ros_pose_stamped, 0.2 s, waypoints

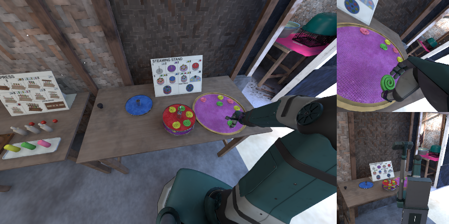R 540 -21 73, 0 0 -100, 100 -8 0, 48, tips 15 14 124, 21 78 125, 4 76 125. Base. Head 24 53. Camera 8 203 709, 55 25 -80, 41 -91 0
pose: {position: {x: 0.5400, y: -0.0207, z: 0.0733}, orientation: {x: -0.734, y: -0.680, z: -0.001, w: 0.000}}
gripper: {position: 0.0483}
thumb: {thumb_x: 0.0150, thumb_y: 0.0138, thumb_z: 0.1244}
index: {index_x: 0.0208, index_y: 0.0780, index_z: 0.1252}
middle: {middle_x: 0.0036, middle_y: 0.0763, middle_z: 0.1250}
base: {forward: 0.0000, left: 0.0000, turn_left: 0.000}
head: {pan: 0.422, tilt: 0.921}

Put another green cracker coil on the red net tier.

pose: {position: {x: 0.5346, y: 0.0068, z: 0.1152}, orientation: {x: -0.734, y: -0.679, z: 0.001, w: -0.002}}
gripper: {position: 0.0333}
thumb: {thumb_x: 0.0160, thumb_y: 0.0245, thumb_z: 0.1234}
index: {index_x: 0.0209, index_y: 0.0708, index_z: 0.1244}
middle: {middle_x: 0.0038, middle_y: 0.0731, middle_z: 0.1244}
head: {pan: 0.416, tilt: 0.914}
